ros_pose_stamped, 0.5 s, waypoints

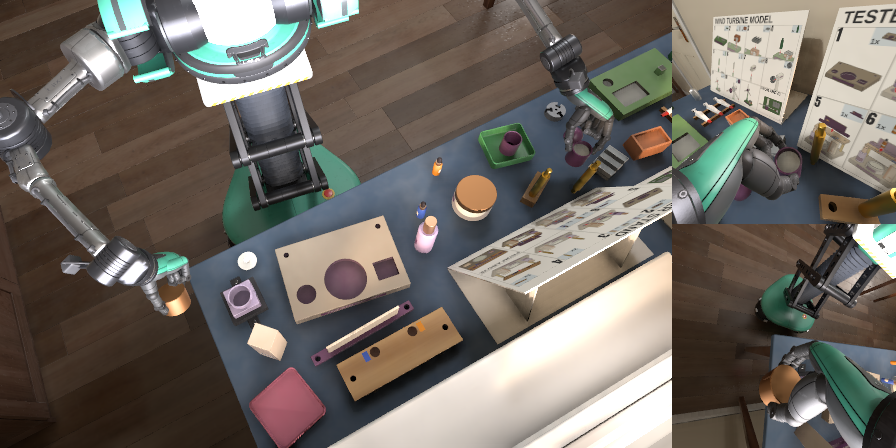R 541 -296 116, 46 -7 -89, -82 36 -45, 51, tips 15 13 124, 24 79 125, 7 80 125, -10 43 56, -22 41 51. L 488 661 93, 47 -25 -85, -47 -88 -1, 23, tips 15 -19 124, 15 -72 125, 7 -44 63, -10 -41 57, -22 -40 51. Base. Camera 902 -12 1026, -40 8 -91, 30 95 -5
right_pose: {position: {x: 0.5407, y: -0.2961, z: 0.1156}, orientation: {x: -0.542, y: 0.806, z: -0.163, w: 0.174}}
right_gripper: {position: 0.0511}
right_thumb: {thumb_x: 0.0152, thumb_y: 0.0133, thumb_z: 0.1243}
right_index: {index_x: 0.0242, index_y: 0.0786, index_z: 0.1254}
right_middle: {middle_x: 0.0066, middle_y: 0.0803, middle_z: 0.1251}
right_ring: {ring_x: -0.0096, ring_y: 0.0428, ring_z: 0.0560}
right_little: {little_x: -0.0216, little_y: 0.0414, little_z: 0.0514}
left_pose: {position: {x: 0.4883, y: 0.6612, z: 0.0931}, orientation: {x: 0.932, y: -0.236, z: 0.269, w: 0.064}}
left_gripper: {position: 0.0234}
left_thumb: {thumb_x: 0.0151, thumb_y: -0.0195, thumb_z: 0.1243}
left_index: {index_x: 0.0150, index_y: -0.0718, index_z: 0.1252}
left_middle: {middle_x: 0.0067, middle_y: -0.0439, middle_z: 0.0632}
left_ring: {ring_x: -0.0096, ring_y: -0.0406, ring_z: 0.0573}
left_little: {little_x: -0.0215, little_y: -0.0404, little_z: 0.0515}
base: {forward: 0.0000, left: 0.0000, turn_left: 0.000}

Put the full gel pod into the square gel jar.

right_pose: {position: {x: 0.5406, y: -0.2965, z: 0.1157}, orientation: {x: -0.542, y: 0.806, z: -0.163, w: 0.174}}
right_gripper: {position: 0.0360}
right_thumb: {thumb_x: 0.0168, thumb_y: 0.0344, thumb_z: 0.1212}
right_index: {index_x: 0.0228, index_y: 0.0693, index_z: 0.1242}
right_middle: {middle_x: 0.0068, middle_y: 0.0693, middle_z: 0.1225}
right_ring: {ring_x: -0.0097, ring_y: 0.0431, ring_z: 0.0558}
right_little: {little_x: -0.0209, little_y: 0.0405, little_z: 0.0521}
left_pose: {position: {x: 0.4568, y: 0.5720, z: 0.1632}, orientation: {x: 0.914, y: -0.296, z: 0.266, w: 0.081}}
left_gripper: {position: 0.0085}
left_thumb: {thumb_x: 0.0169, thumb_y: -0.0384, thumb_z: 0.1205}
left_index: {index_x: 0.0172, index_y: -0.0542, index_z: 0.1211}
left_middle: {middle_x: 0.0067, middle_y: -0.0444, middle_z: 0.0626}
left_ring: {ring_x: -0.0106, ring_y: -0.0423, ring_z: 0.0558}
left_little: {little_x: -0.0214, little_y: -0.0412, little_z: 0.0511}
base: {forward: 0.0001, left: -0.0001, turn_left: 0.000}
